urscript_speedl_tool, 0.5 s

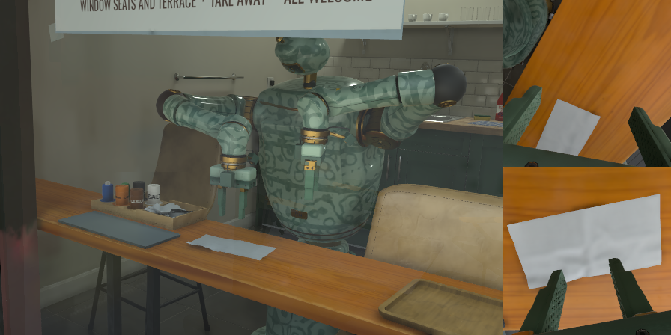R -37 379 1348, 0 100 1, 92 0 -39, 45. L 158 299 1287, 0 100 0, -23 0 -97, 90. Base. Camera 474, 1 19 98, 100 -4 0

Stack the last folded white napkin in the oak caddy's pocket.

speedl(in_tool([-0.001, -0.002, 0.116, 0.00, 0.00, 0.00]), a=5) # right
rq_move(151) # right
speedl(in_tool([0.000, 0.000, 0.000, 0.00, 0.00, 0.00]), a=5) # left
rq_move(47) # left
set_base([0.000, 0.000, 0.000])
